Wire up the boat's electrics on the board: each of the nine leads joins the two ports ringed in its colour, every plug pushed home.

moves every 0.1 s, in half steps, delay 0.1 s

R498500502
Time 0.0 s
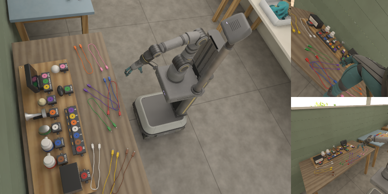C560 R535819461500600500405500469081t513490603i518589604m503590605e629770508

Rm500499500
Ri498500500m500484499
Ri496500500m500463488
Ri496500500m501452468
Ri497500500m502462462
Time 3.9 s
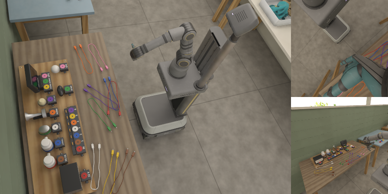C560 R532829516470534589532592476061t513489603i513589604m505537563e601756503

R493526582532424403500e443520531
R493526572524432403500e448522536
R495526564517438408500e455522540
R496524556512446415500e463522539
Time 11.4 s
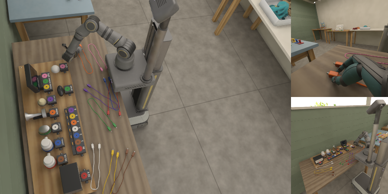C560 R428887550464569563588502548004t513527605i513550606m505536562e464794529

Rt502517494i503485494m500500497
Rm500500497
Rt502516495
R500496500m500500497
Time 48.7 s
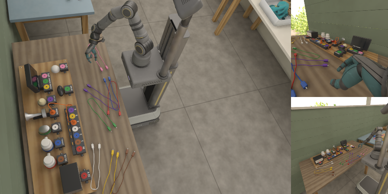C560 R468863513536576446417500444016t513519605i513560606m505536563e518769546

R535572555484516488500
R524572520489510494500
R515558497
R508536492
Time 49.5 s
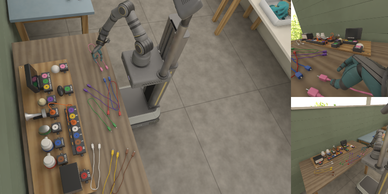C560 R475878521536568436412500452016t513519605i513560606m505536563e514779556

R499502496
R505510485
R513520468502500498500
R520532455
R523538450503498497500
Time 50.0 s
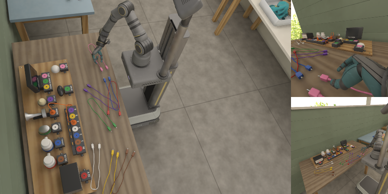C560 R476881517536568436412501452016t513519605i513560606m505536563e513780556

R519534461
R511524476
R506514489
hold
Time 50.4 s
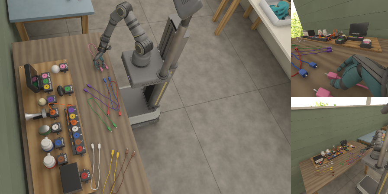C560 R479886511537568437413502451016t513519605i513560606m505536563e511783557

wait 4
R498500500
hold
R498500498
hold
hold
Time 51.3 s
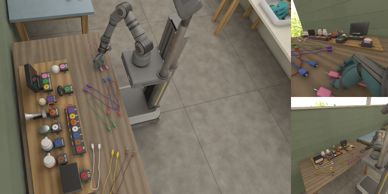C560 R479887510537568437413502451016t513519605i513560606m505536563e511784558

hold
Rt500503500i500497500
Rt500505500i500494500
hold
Rt499505500i500494500
Rt499504500i500494500
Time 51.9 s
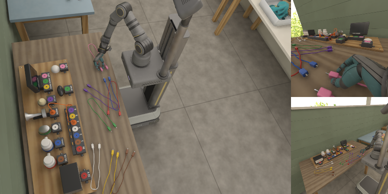C560 R479887510537568437413502451010t513523605i513555606m505537563e511784558

Rt499504500i500494500m500500499
Rt500505500i501494500
Rt501503499i501495499
Rt501510497i502490496m500500498
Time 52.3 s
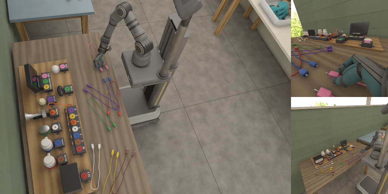C560 R479887510537568437413502451005t512526605i513551606m505537562e511784558

Rt502516494i503484493m500500497
R500498500t502518494i503484493
R500484500502498502500i503483493m500500497
R498466500503496505500m500500497
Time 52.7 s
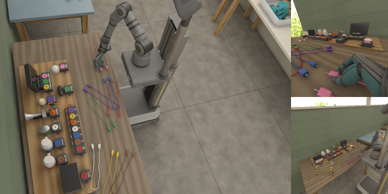C560 R479887510537568437413502451003t513527604i515549605m505537560e511783557

R495436497518484512500t502517494i500483493
R489412494532472521500t504517494m500500497
R474404488541464529500
R454412486541462536500t508516494i498483492m500500498
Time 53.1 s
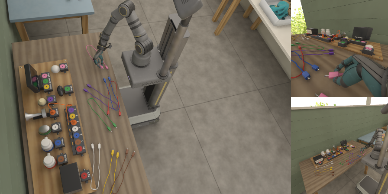C560 R479877510537577448418501443002t509528604i519548606m505537557e516773550

R434428484540460540500m500500498
R420442482538460541500
R412456481536460543500t509516494i493482491m500501498
R410464480531460546500
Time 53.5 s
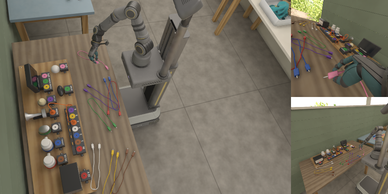C560 R468864508525595479434501425000t510530604i525546605m505537554e523762536

R408472482529460547500t511516494
R407476484526460551500i500483493
R407478484523460552500t504518494i502486495
R407480486519460553500t498518494
